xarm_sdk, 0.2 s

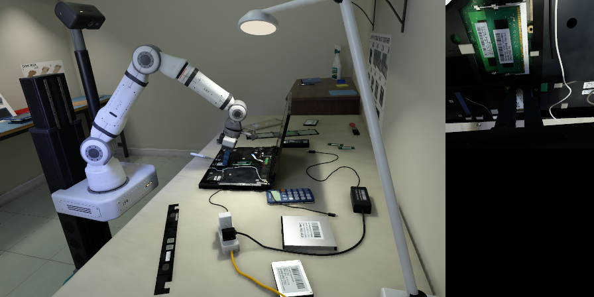R 497 222 28, -30 -2 -95, 18 -98 -3, 9. Base. Camera 962 -798 505, -39 85 -35, 92 39 -9
arm.set_servo_cartesian([497.3, 221.9, 28.2, -178.1, 17.3, 10.7])
arm.set_gripper_position(66)
base.move(0.0, 0.0, 0.0)

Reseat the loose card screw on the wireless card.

arm.set_servo_cartesian([497.9, 221.7, 27.4, -176.5, 19.2, 11.2])
arm.set_gripper_position(72)
base.move(0.1, 0.0, 0.0)
